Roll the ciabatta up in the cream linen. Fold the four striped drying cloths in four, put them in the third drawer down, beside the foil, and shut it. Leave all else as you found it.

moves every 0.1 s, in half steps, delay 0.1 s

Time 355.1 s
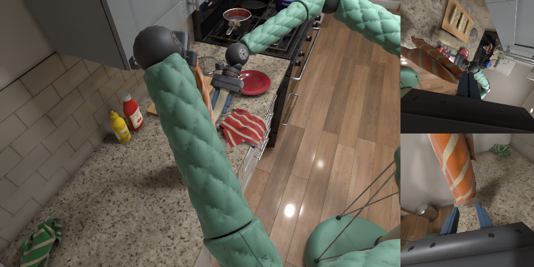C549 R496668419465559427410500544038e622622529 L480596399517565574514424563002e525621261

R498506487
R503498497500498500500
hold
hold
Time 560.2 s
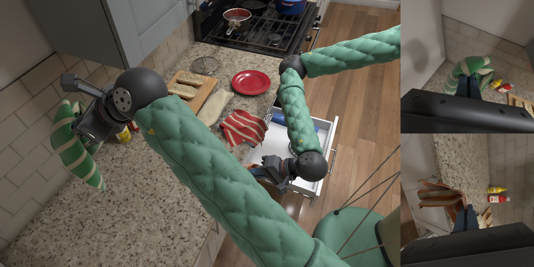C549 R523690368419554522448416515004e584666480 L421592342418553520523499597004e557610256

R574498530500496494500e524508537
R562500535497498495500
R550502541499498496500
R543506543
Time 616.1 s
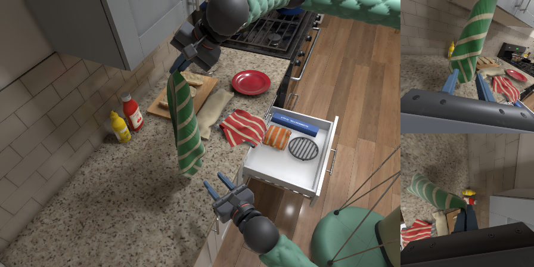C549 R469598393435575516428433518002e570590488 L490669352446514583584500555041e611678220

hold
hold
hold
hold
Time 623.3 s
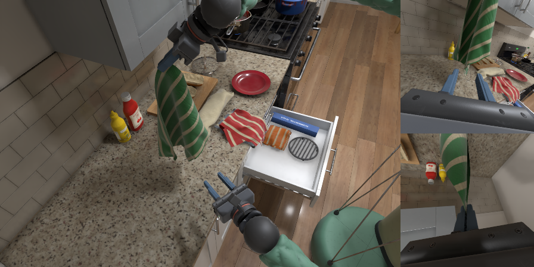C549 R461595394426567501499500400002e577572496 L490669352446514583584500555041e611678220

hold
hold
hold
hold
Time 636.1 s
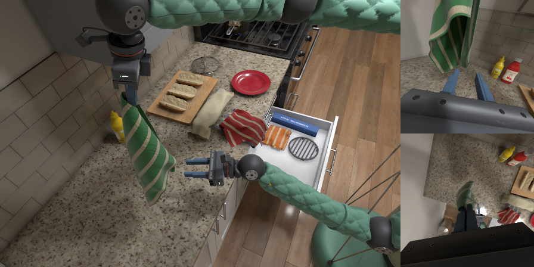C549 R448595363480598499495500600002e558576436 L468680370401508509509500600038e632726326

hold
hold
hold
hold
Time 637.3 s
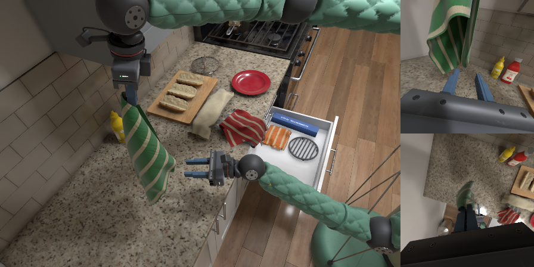C549 R448595363480598499495500600002e558576436 L468680370401508509509500600038e632726326

hold
hold
hold
hold
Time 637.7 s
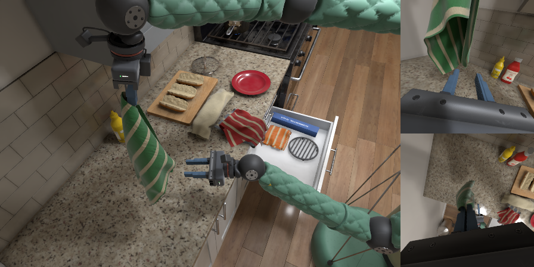C549 R448595363480598499495500600002e558576436 L468680370401508509509500600038e632726326

hold
hold
hold
hold
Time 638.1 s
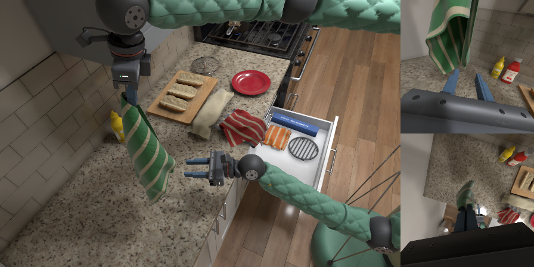C549 R448595363480598499495500600002e558576436 L468680370401508509509500600038e632726326

hold
L495502496500502500500
L487510494500504500500
L477518495499508497500
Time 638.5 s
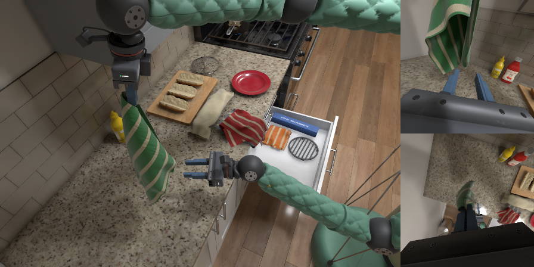C549 R448595363480598499495500600002e558576436 L465682369401508511511500599038e631726323

L468522494499512497500
L461518496499512497500
L460518500499512497500
L461508504
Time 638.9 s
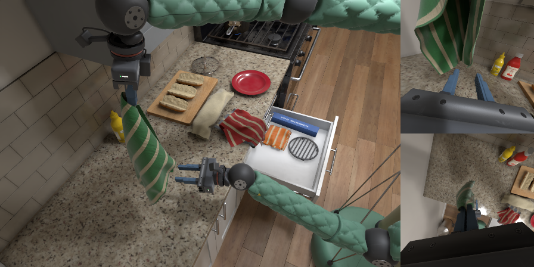C549 R447595362480598499495500600002e558576436 L458686369402510518519500598038e622723313

L462504507
L471498512
L480498508
L490494505
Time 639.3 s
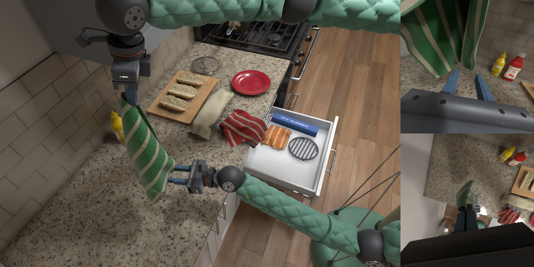C549 R448595363480598499495500600002e558576436 L450688370402510519519500598038e617720314

hold
hold
hold
hold
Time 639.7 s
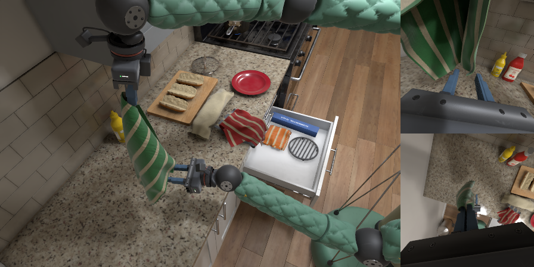C549 R448595362480598499495500600002e558576436 L450687370402510519520500598038e616719314

hold
hold
hold
hold
hold
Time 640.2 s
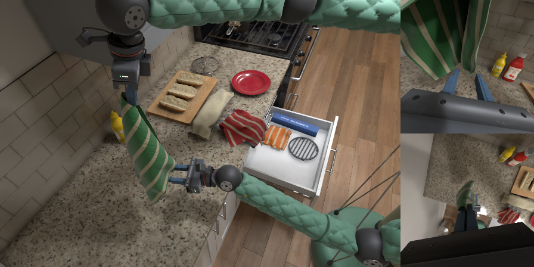C549 R448595363480598499495500600002e558576436 L450687370402510519520500598038e616720314

hold
hold
L502498501500502500491
hold
L502496501500500500491
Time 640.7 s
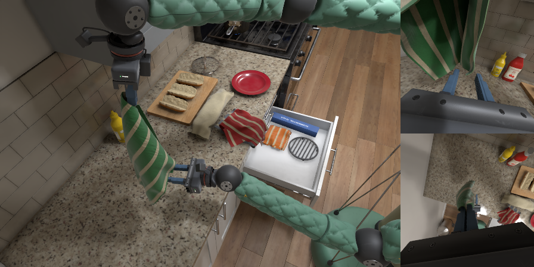C549 R448595363480598499495500600002e558576436 L450688370403510520520500598029e616719313

L504496501
L504496501500500500491
hold
L502496501500500500495
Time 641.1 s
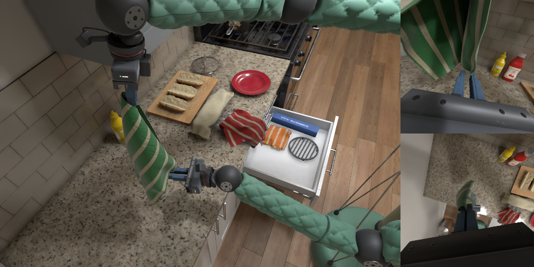C549 R448595363480598499495500600002e558576436 L450687370403510520520500598012e616719313

hold
L502496501500500500497
hold
hold
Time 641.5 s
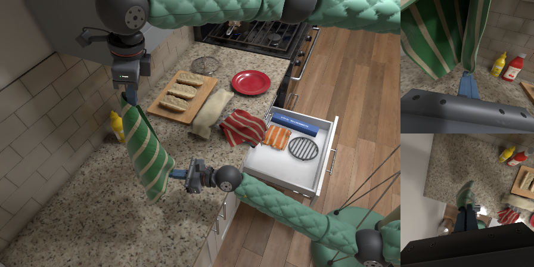C549 R448595363480598499495500600002e558576436 L450687370403510520520500598000e616719313

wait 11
L504496501500500500536
hold
hold
hold
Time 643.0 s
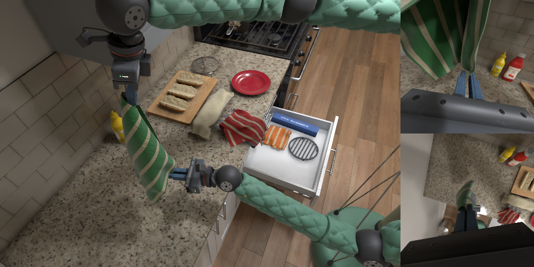C549 R448595363480598499495500600002e558576436 L450687370403510520520500598030e616719313

hold
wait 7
L502494501
L502490501
L504484499499502497500
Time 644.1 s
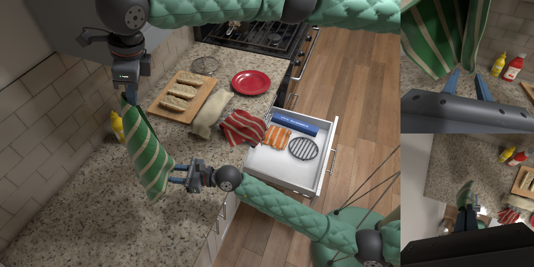C549 R448595363480598499495500600002e558576436 L450687370403510520520500598036e615719313

L504478499499504497500
L503478499499504497500e471482474
L504478501499504497500e472482476
L504482501499502497500e475486486
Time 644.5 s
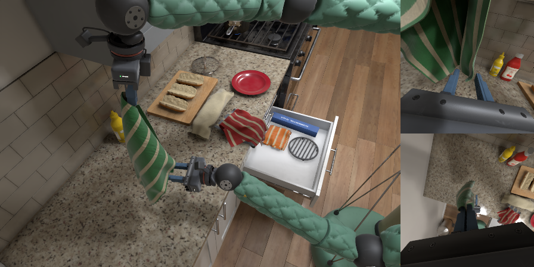C549 R448595362480598499495500600002e558576436 L450683370403513523523500597036e612717307

L504488501499502497500e479488493
Le484490499
L502494501
hold
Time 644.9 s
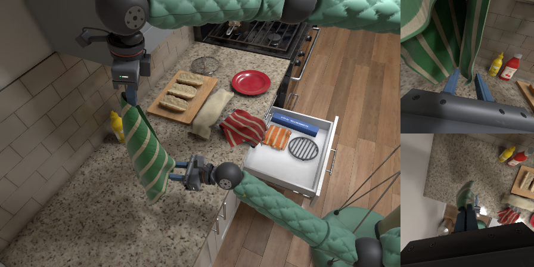C549 R448595362480598499495500600002e558576436 L450681370404514523524501597036e611717306

hold
hold
L504496501500500500491
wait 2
L501498503500500500491
hold
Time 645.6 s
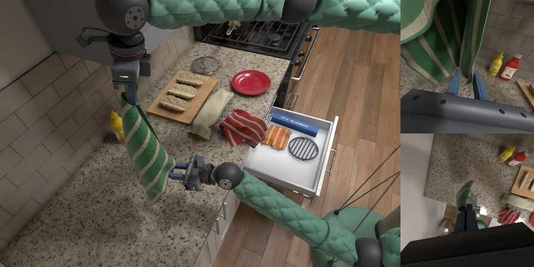C549 R448595362480598499495500600002e558576436 L450681370404514523524501597021e611717306

L502496501500500500491
hold
L504496501500500500495
hold
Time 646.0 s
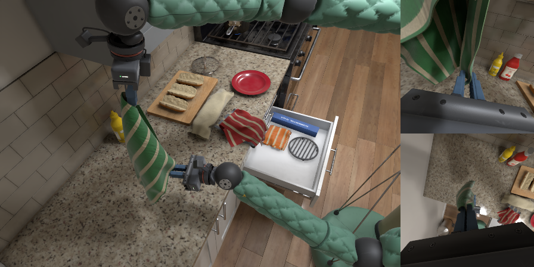C549 R448595362480598499495500600002e558576436 L450681370404514523524500597004e611717306

L503496503500500500497
hold
hold
hold
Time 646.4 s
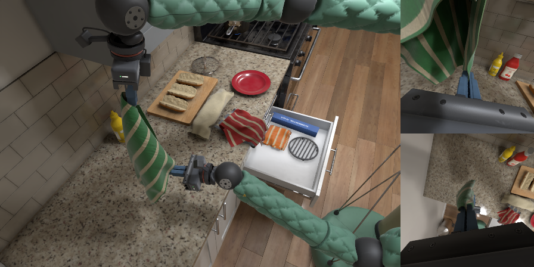C549 R448595362480598499495500600002e558576436 L450681370404514523524500597002e611717306

hold
hold
hold
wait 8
R512496508499502502500 L501496496496502499500
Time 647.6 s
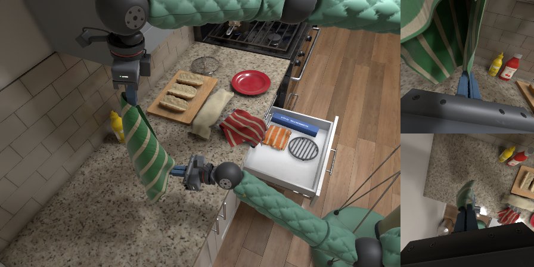C549 R448595362480598499495500600002e558576436 L450681370404514523524500597002e611717306

R518496516497504503500 L501498490489506496500
R526498529495508503500 L502496482481510494500
R534502538495510503500 L502494475476512490500
R538504539494510504500e505520556 L501492471472514489500
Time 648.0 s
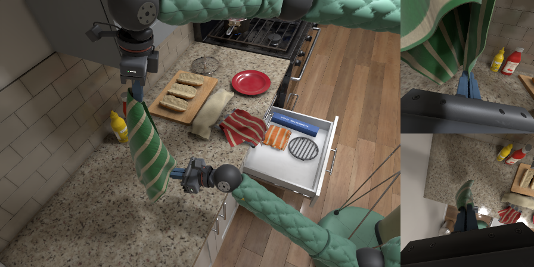C549 R452596368477597498500502600002e559579448 L450682366406522527530511595002e606712293

R539504542494512506500 L502488469470516488500
R539504542494512506500 L502488469471516486500
R539508542492512504500 L500486468471516486500
R537510541492512504500 L497484470471516486500
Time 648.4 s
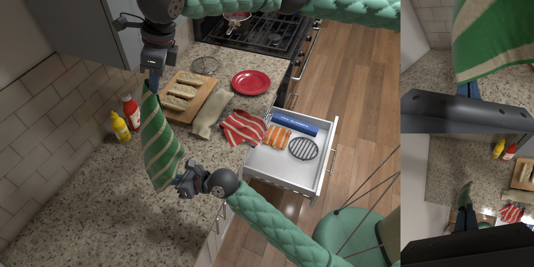C549 R460598376472596495508507599002e562583465 L450680359412536531542528586002e596701273

R535510541494512504500 L496480467470516488500
R534510538492510506500 L496478467470518495500
R535514536489508507500 L495472465469518498500
R536516539489506507500e517532552 L493466462470518501500
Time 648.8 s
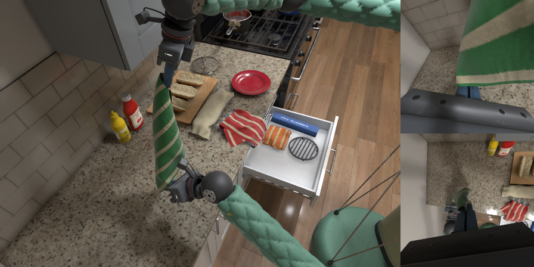C549 R467601384467594492515514598002e566589479 L448676351418548532553544572002e589687260

R536518539491506508500e521530553 L490458459469518505500
R534524538489506507500 L489452461471520505500
R532528538489506507500 L488446460471520505500
R532528538489506507500 L488444458469518505500
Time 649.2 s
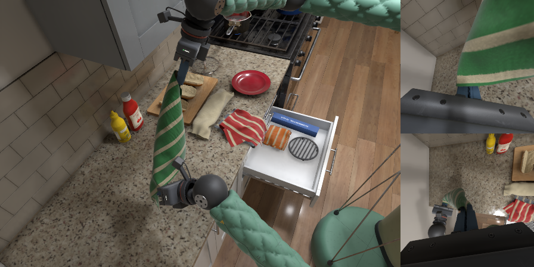C549 R474607392461591487519522596002e572595493 L445666342421552532560561552002e584674248

R531530535489506507500 L489442461470518503500
R529530533489506507500 L491438468472518503500
R528532530489506507500 L494434473471518505500
R527532528489506507500 L498436480469520505500
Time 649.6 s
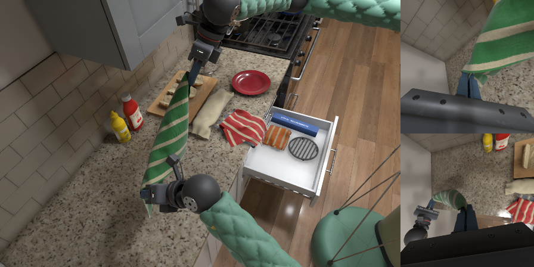C549 R481615400455587481522531592002e579603505 L442652334423557530564573525002e579660241

R523532526489506509500e525536533 L499438485469518505500
R522530524489506509500 L502438494470516507500
R520530521489504509500 L503436499470514509500
R519532519487504508500 L504436501469514511500
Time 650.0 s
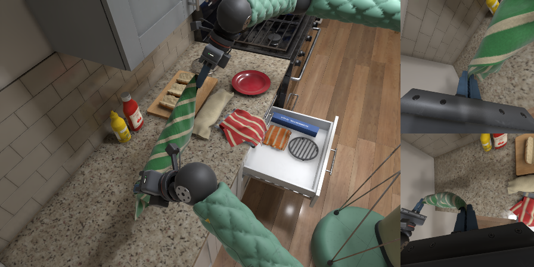C549 R484622404449583477523539589002e586610514 L442641332423559527561579503002e575647238

R517532520487504508500 L506434502471514512500
R515534518487504508500 L507430504470514514500
R516534516486504510500 L508430507469514513500
R517534514486504510500 L509430511469514511500
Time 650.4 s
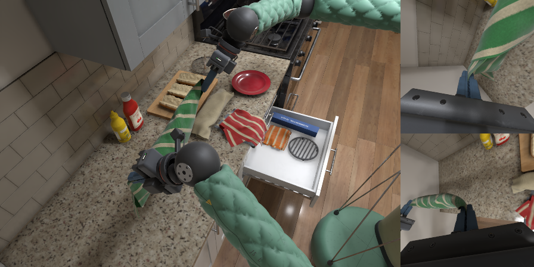C549 R487630408442576471523549584002e594619521 L443626333420557522552582478002e572637237

R514534515487502508500 L510426514471512512500
R511534512489502509500e524534516 L512428516471512512500
R510534509489504509500 L512430516474512510500
R508526507492504506500 L510444514479510508500
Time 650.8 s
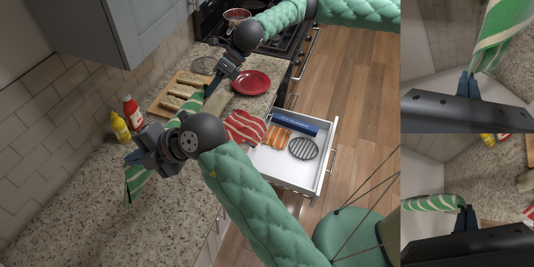C549 R489637410437569465520559578002e601626527 L445612337418554518543579456002e568627238

R506518506495502503500 L508460509486506506500
R505508504497502501500 L504478499
hold
hold
